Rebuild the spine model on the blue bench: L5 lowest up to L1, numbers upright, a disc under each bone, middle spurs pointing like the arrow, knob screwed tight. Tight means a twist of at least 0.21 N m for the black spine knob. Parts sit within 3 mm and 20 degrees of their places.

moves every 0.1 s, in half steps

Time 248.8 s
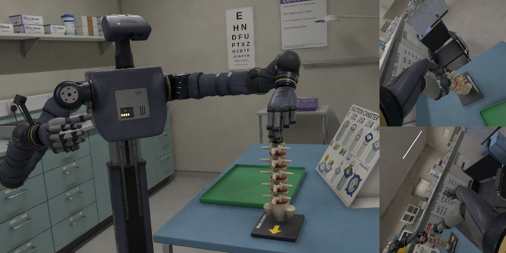C510 R431538490598483502504509400096t515488623i521606624m504606625r487607622l472604602e343590568 L556561516500600501548499587024t516473624i523434625m507435625r490458556l478459552e561530612

L498500499497564501500t499497500i500501500m500501500r500499500l500499500
Lt499500500i500499500m500499500r500500501l500500501
Lt499501500i500497500m500497500r500501501l500501501
Lt499502499i500496500m500496500
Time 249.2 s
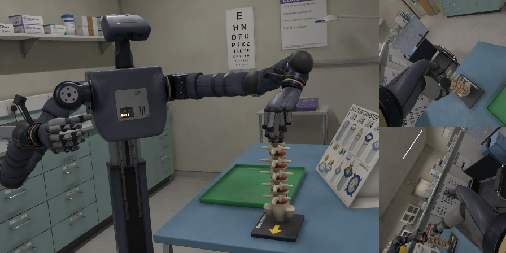C510 R431538490598483502504509400096t515488623i521606624m504606625r487607622l472604602e343590568 L556561516499600500571501571027t516475625i524433625m506433625r490458557l478459552e557530605

Lt499503499i500496500m500495500
Li500498500
Lt500502500r500500501l501500501
Lm500499500r500500503l500500503
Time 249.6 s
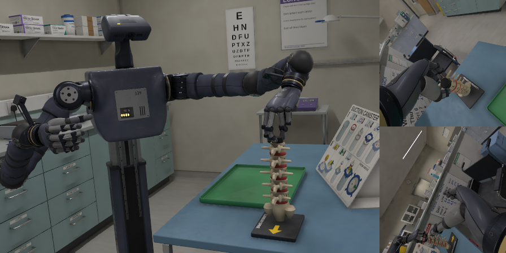C510 R431538490598483502504509400096t515488623i521606624m504606625r487607622l472604602e343590568 L556561516499600500571501571034t515478624i524429625m507429625r490459557l478459552e557530605

Li500499500r500501503l501501505
Lr500501507l500501503
hold
Ll500500502
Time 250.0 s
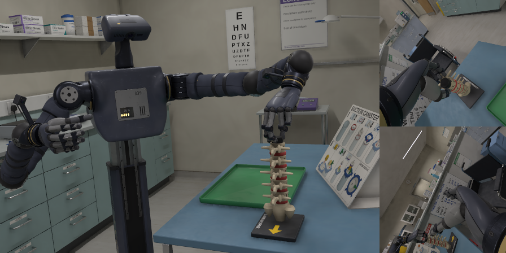C510 R431538490598483502504509400096t515488623i521606624m504606625r487607622l472604602e343590568 L556561516499600500571501571035t515479624i524428625m507428625r490460564l478460556e557530605

L499500502500496500500r500500502
L499500502501464498500e523496532
L502500501501426498500l501500501
L501498503500408500500
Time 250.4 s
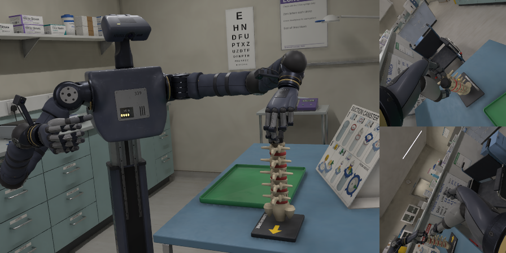C510 R431538490598483502504509400096t515488623i521606624m504606625r487607622l472604602e343590568 L556561516501600501549499587035t515479624i524428625m507428625r490460566l478460558e561529612

L498498504497406501500
L497500501498406499500l500501501
L498500499500406500500
L499500497500406500500
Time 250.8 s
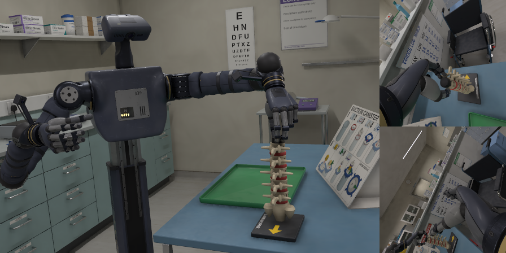C510 R431538490598483502504509400096t515488623i521606624m504606625r487607622l472604602e343590568 L556561517501600501491500600035t515479624i524428625m507428625r490460566l479461559e564527618

L499500497500400500500
L498500499500404500500
L500498500498440499500
L500500500500478500500
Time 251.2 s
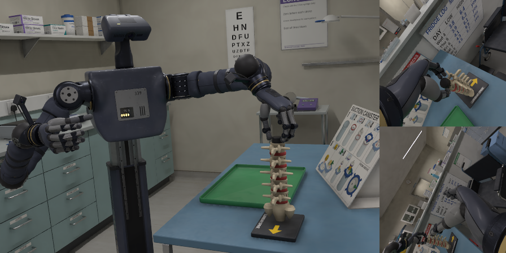C510 R430538490598483502504509400096t515488623i521606624m504606625r487607622l472604602e343590568 L556561516500600500429501570035t515479624i524428625m507428625r490460566l478461560e561524612

hold
hold
hold
hold
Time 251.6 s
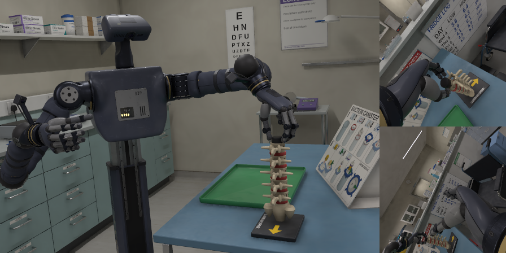C510 R431538490598483502504509400096t515488623i521606624m504606625r487607622l472604602e343590568 L556561517500600500428500569035t515479624i524428625m507428625r490460566l478461560e561524611

hold
L498500499
hold
hold
Lm500501500
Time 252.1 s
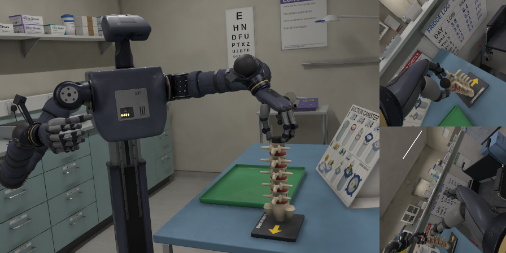C510 R431538490598483502504509400096t515488623i521606624m504606625r487607622l472604602e343590568 L556561516500600500428500569035t515479624i524428625m507428625r490460566l478461560e560524611

Lt500491500i500508500m500509500
L501500503500498500500t500497500i500500501m500501500
Lt501489498i500504499m500505498r500499498l501500498
Lt500501500i500505500m500501500r500499500l501500500
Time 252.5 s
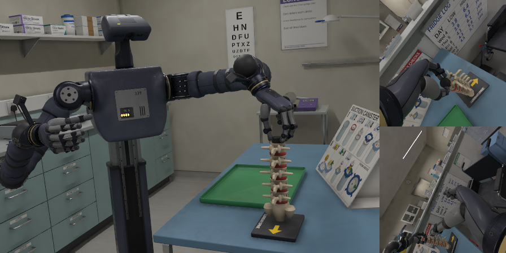C510 R431538490598483502504509400096t515488623i521606624m504606625r487607622l472604602e343590568 L556561517500600500427500569026t515473624i524432625m507433625r490460565l479461559e561524611

Li500505500m500499500
L501498498500506500500t500498500i500499500m500501500r500500501l500500501
L500500500500530500500t501487497i499502499m499505498r500500498l500499499
L499500502500554500500t501486496i499504498m499506498r500500497l500500497
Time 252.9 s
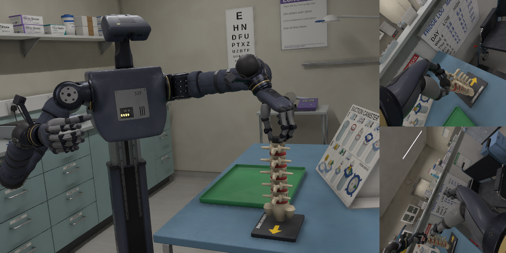C510 R430538490598483502504509400096t515488623i521606624m504606625r487607622l472604602e343590568 L556561517500600501438500579024t516472624i523434625m506433625r490459565l479461559e561525612

L502498501500568500500t501489497i499504499l501500497
L503498499500570500500t499488497i499505499m500506498r500500497l501500497
L503498499499570502500t497486496i499507498m501507498r500500497
L502498501499566502500t496483495i499508498m500507498l500500498
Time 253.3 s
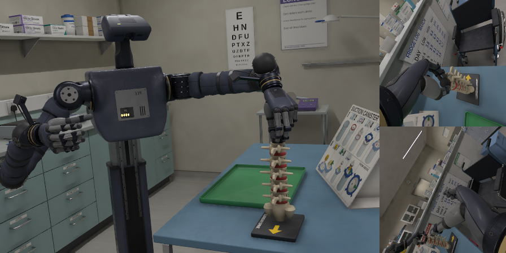C510 R431538490598483502504509400096t515488623i521606624m504606625r487607622l472604602e343590568 L556561517500600501485499599023t519472624i523434625m506434625r490460561l479461555e564528618

L500498500498542499500t496480494i499509498m500508497r500500497l500500498
L500498500498516499500t497478492i499510497m500510496l500500498
Lt496478492r500499497l500499498
L501498498l500499498
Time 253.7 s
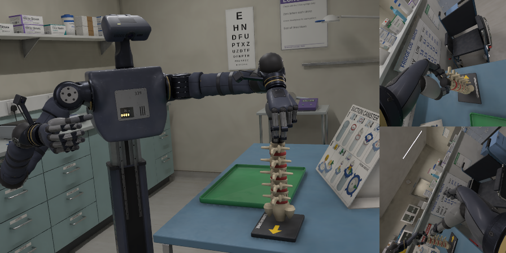C510 R431538490598483502504509400096t515488623i521606624m504606625r487607622l472604602e343590568 L556561517500600500497500600022t518471624i523435625m506435624r490459558l479460552e565529619

Lt496484495i499507498m500507497
Lt499494498i500502499m500502499r500501501l500500501
Lt500501500i500499500m500499500
Lt500502500i500498500m500498500
Lt500502500i500496500m500496500l500501500
Lt499502500
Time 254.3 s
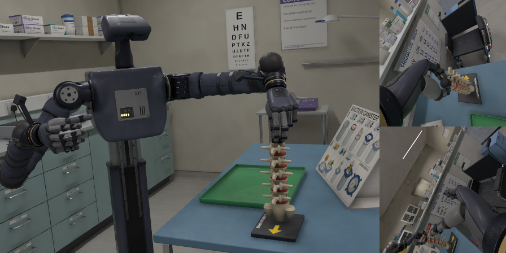C510 R431538490598483502504509400096t515488623i521606624m504606625r487607622l472604602e343590568 L556561516500600500497500600029t519475624i523431625m506432624r490460559l478460553e564529618

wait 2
Lt500501500r500500501l501500501
Lt498502500m500499500r500500503l501501502
Li500499501m500498501r500500504l501500505
Lt497502500r500501503l500500504
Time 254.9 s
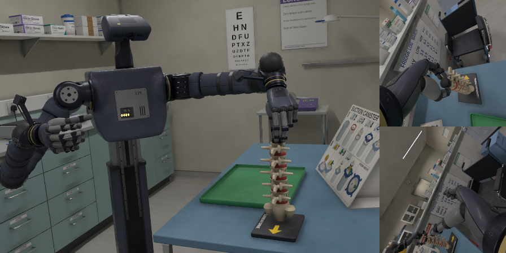C510 R431538490598483502504509400096t515488623i521606624m504606625r487607622l472604602e343590568 L556561516500600500497500600032t518477624i523430625m506430624r491460561l479461554e564529618

Lr500500502
Lm501500500r500500502l500500502
hold
Lr500500502
L501500503l500500501
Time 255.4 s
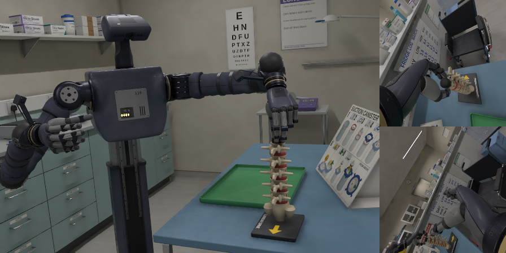C510 R431538490598483502504509400096t515488623i521606624m504606625r487607622l472604602e343590568 L556561517500600500497500600035t515478624i523429626m507429625r491460565l479461559e564529618

Lr499499501
hold
hold
L500500500502464501500
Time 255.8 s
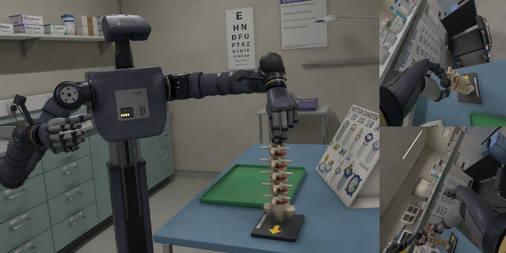C510 R431538490598483502504509400096t515488623i521606624m504606625r487607622l472604602e343590568 L556561517500600500494500600035t515478624i523429626m507429625r490460566l478461560e565529619

L500500500502430501500
L496496498500416500500e489476480
L497498497498414499500
L499498497499412497500
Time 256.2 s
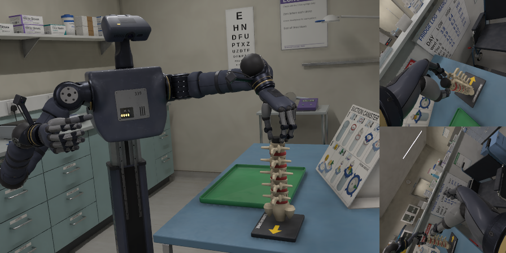C510 R431538490598483502504509400096t515488623i521606624m504606625r487607622l472604602e343590568 L556561517499600500437499578035t515478624i523429626m507429625r490460566l478461560e562525615

L499500497501420498500
L500498500500450500500
L500498500500480500500
hold
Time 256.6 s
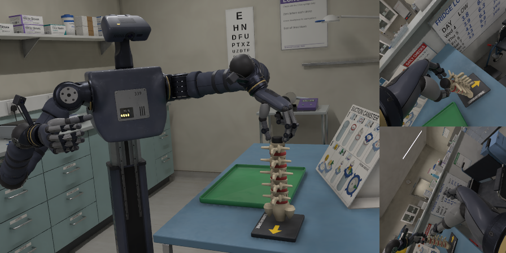C510 R431538490598483502504509400096t515488623i521606624m504606625r487607622l472604602e343590568 L556561516499600500416500555035t515478624i523429626m507429625r490460566l478461560e558524608

L501500503
Lt500496500i500505500m500504500
L502502501t500490500i500506500m500510500
L502502501501502498500t500490500i500506499m500505500
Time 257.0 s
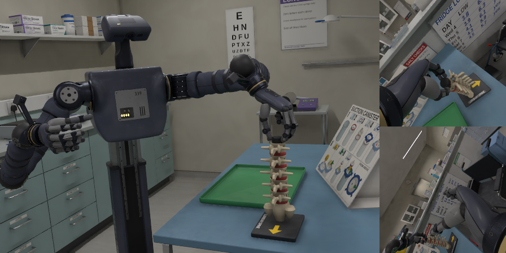C510 R431538490598483502504509400096t515488623i521606624m504606625r487607622l472604602e343590568 L556561517500600500417500555025t515474625i523433626m507434626r490460566l478461560e558524608

Lt500501500i500506500m500505500
Lt500495498i500504499m499503498
Lt501485496i499508498m499508497r500500498l501500498
L500500500502506501500t502475492i498511496m499511495r500500497
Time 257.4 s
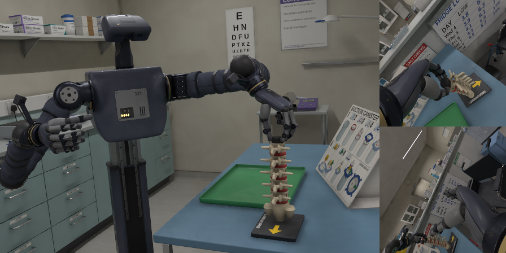C510 R431538490598483502504509400096t515488623i521606624m504606625r487607622l472604602e343590568 L556561517500600500417500556024t515474624i524435626m506435625r490460565l479461559e558524608

L499500502502536501500t502474491i498511496l501500497e514496526
L502500501500568500500t502474491i498513496m500511496r500500497l501500497
L502498501499582502500r500500497
L500498500499586502500t498476492l500500498
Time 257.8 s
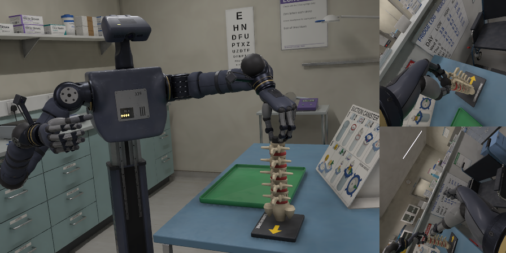C510 R431538490598483502504509400096t515488623i521606624m504606625r487607622l472604602e343590568 L556561517500600501446499584021t520472624i523434625m506437625r490460561l479461556e562525615

L500498500499588502500t496476492i499515496r500499497l500500498
L500498500499582502500
L500498500497552501500t495476492r500499497l500499498
L498498499498520499500
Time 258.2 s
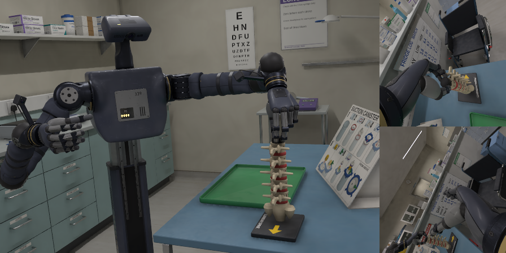C510 R431538490598483502504509400096t515488623i521606624m504606625r487607622l472604602e343590568 L557561517500600501496499600021t520472624i525435626m506437625r490459558l479461554e564529618

hold
Lt494476491i497514495r500499498l500499498
hold
hold
Lt493476492i498513496r500498499l500499500
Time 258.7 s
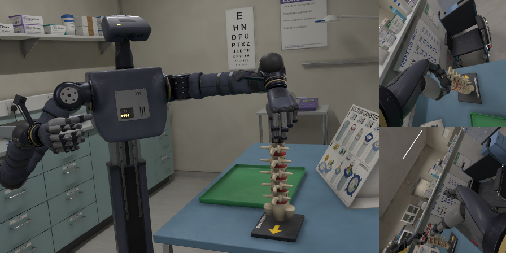C510 R431538490598483502504509400096t515488623i521606624m504606625r487607622l472604602e343590568 L556561517500600501497499600021t519472624i524435626m506437625r490458556l478459551e564529618

hold
hold
L499496502
Lt493475491
hold
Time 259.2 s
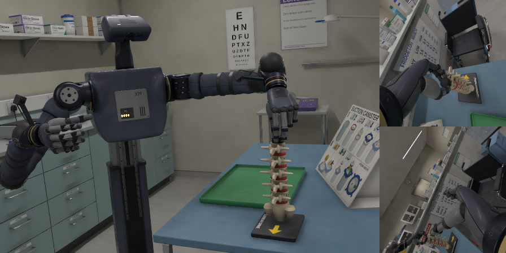C510 R431538490598483502504509400096t515488623i521606624m504606625r487607622l472604602e343590568 L556561517500600501497499600021t518472624i524435626m506437625r490456555l478458551e564529618

Lt496487496i499507498m500505498
Lt501500500i500501500m500501500
Lt501502500i500499500m500499500
Lt500503500i500498500m500498500
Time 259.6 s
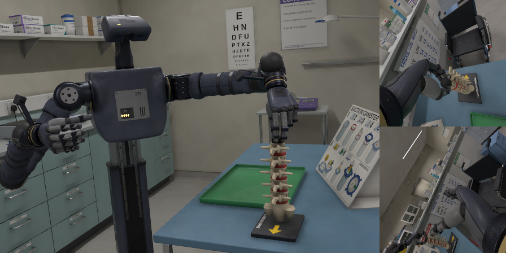C510 R431538490598483502504509400096t515488623i521606624m504606625r487607622l472604602e343590568 L556561517500600501497499600024t519474625i524434626m506435626r490456555l478458551e564529618

Lt499503500i500497500m500496500
Lt498505500i500494500m500494500r500501502l500500501
Lt498503500m500494500r500504504l501502505
Lt497502500i499497500m500497500r500501505l500501503
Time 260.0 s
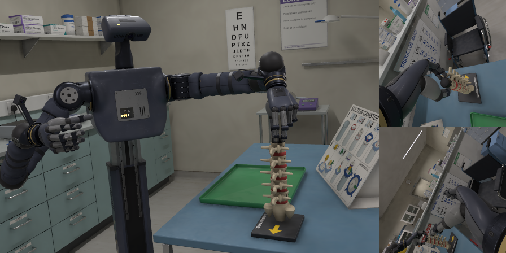C510 R431538490598483502504509400096t515488623i521606624m504606625r487607622l472604602e343590568 L556561517500600501498499600035t517478624i524428626m506429626r490458557l478459553e564529618

Lt498500500r500501503l501502505
Lr500500506l501501504
L500500500
Lr500501504
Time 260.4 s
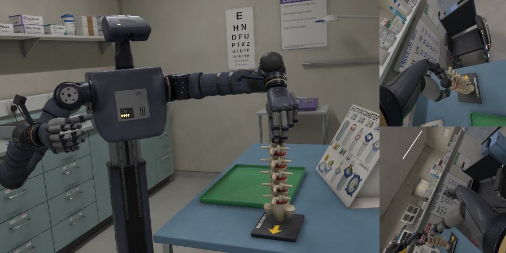C510 R431538490598483502504509400096t515488623i521606624m504606625r487607622l472604602e343590568 L556561517500600501498499600036t516478624i523427626m506428626r490459564l479461558e564529618

Ll500500501
Ll500500501
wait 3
L500502500
hold
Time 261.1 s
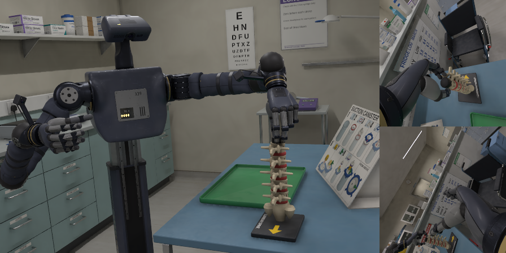C510 R431538490598483502504509400096t515488623i521606624m504606625r487607622l472604602e343590568 L556561517500600501498499600036t516478624i523427626m506428626r490460566l479461559e564529618

hold
hold
L500498500500460500500e499484497
L500498500500422500500
L497498501500406500500
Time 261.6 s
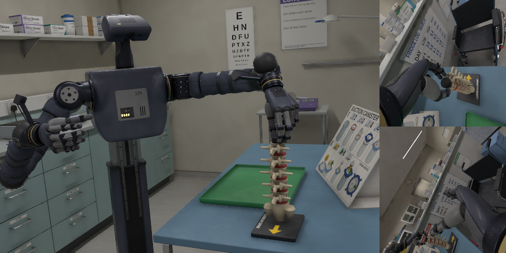C510 R431538490598483502504509400096t515488623i521606624m504606625r487607622l472604602e343590568 L557561517500600501470499596036t516478624i523427626m506428626r490460566l479461559e564527618

L497500501500402500500
L498500499500402500500e469480447
L499500497500402500500t499495500i500506500m500505500
L501498498501402498500i500507500
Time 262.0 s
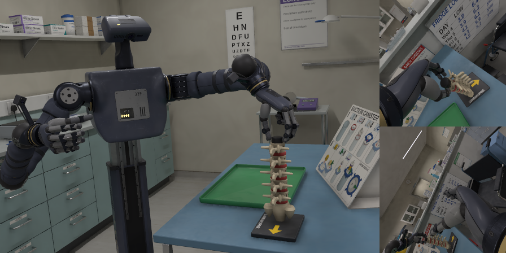C510 R431538490598483502504509400096t515488623i521606624m504606625r487607622l472604602e343590568 L556561517499600500420499560035t516478624i523428626m506428626r490460566l479461559e558523607

L497498501501410498500t500495500i500507500m500506500
L497500501501442498500t500499499i500503499m500501499
Lt501495499i500503499m500502499l500500499
L501500503t501492498i500505498m500504498r500500497l500500497
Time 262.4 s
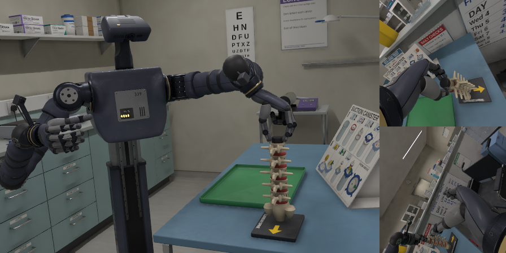C510 R430538490598483502504509400096t515488623i521606624m504606625r487607622l472604602e343590567 L556561516500600500401500512026t515474624i524434626m506433625r490460566l479461559e551523598

Ll501500497
Lt501491498i499505499m500504499r500500497
L499500502500506500500r500500497l501499498
L499498502500542500500l501500498e526492534
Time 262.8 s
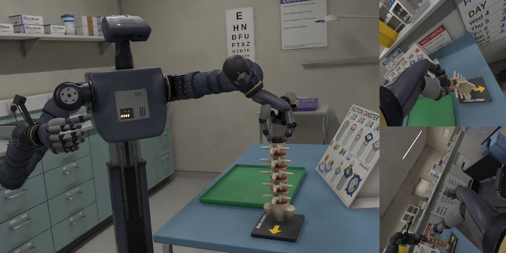C510 R431538490598483502504509400096t515488623i521606624m504606625r487607622l472604602e343590567 L556561516500600500401500513024t515473624i524435626m506434625r491460562l479461556e551523598

L502498501500582500500r500500497l500500498
L501500503500600500500t499492499r500500497l500500498
L501500503500604500500
L500500500499604502500t495492498r499499498l500499498
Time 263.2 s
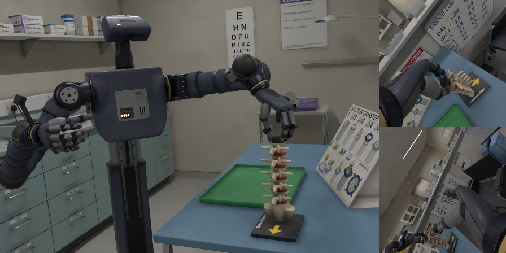C510 R431538490598483502504509400096t515488623i521606624m504606625r487607622l472604602e343590568 L556561517500600501430499572023t518473625i523434626m506435625r491460559l479460553e561524611

L498500499499604502500e525516546
L500500500499600502500
L502498501497598501500r500499499l500499499
L502498501497596501500
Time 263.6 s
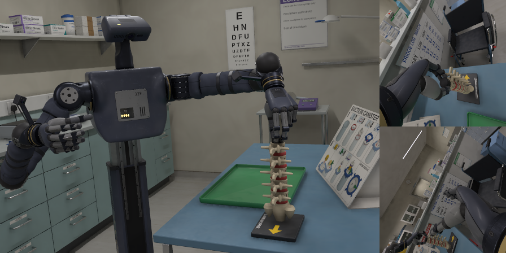C510 R431538490598483502504509400096t515488623i521606624m504606625r487607622l472604602e343590568 L556561517500600501497499600023t517472624i523434626m506434625r490459557l479459552e564528618

L501500498499594502500
L498500499499596502500t496493498i500507498r500499499
L498500499499598502500
L497500501499578502500t498496499i500503499m500501500
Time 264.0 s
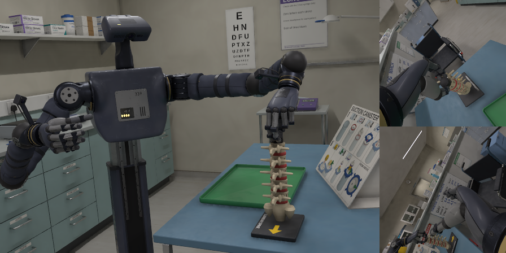C510 R431538490598483502504509400096t515488623i521606624m504606625r487607622l472604602e343590568 L556561516500600500562500578023t515472624i524434626m506435625r490458556l478459551e559531608

L497498501500540500500t501500500i499500500m500499500r500501500
Lt501501500i499497500m500498500
Lt501502500i499496500m500497500
L500500500t500503500i500495500m500496500
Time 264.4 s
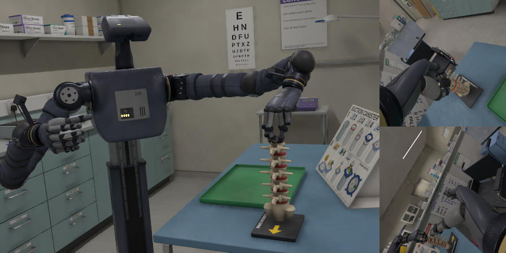C510 R431538490598483502504509400096t515488623i521606624m504606625r487607622l472604602e343590568 L556561517499600500575500566028t516475624i523432626m506433625r490459556l478459551e556530603

L500500500500500500500t500504500m500496500
Lt500502500i500497500r500500503l500501501
L500500500r500501504l500501503
Lr500499505l500501503
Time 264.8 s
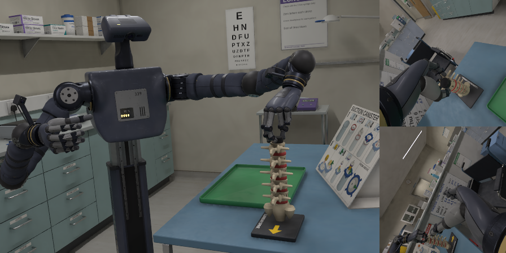C510 R431538490598483502504509400096t515488623i521606624m504606625r487607622l472604602e343590568 L556561516499600500575500566035t516478624i523428626m506429625r490460559l478459553e556530603

Lm501499500r500500505l501501506
Lt499500500i500501500r500500504
Lr500501503
Lr500500502l500500502
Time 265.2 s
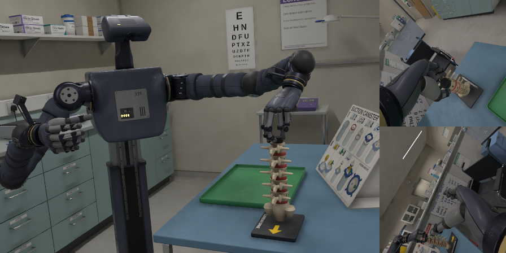C510 R431538490598483502504509400096t515488623i521606624m504606625r487607622l472604602e343590568 L556561516499600500575500566035t515478624i523428626m507428625r490460564l479460558e555530603

L500500500500478500500r500500502e517498525
L502500501501440498500
L503500503498414499500
L500498504497406501500
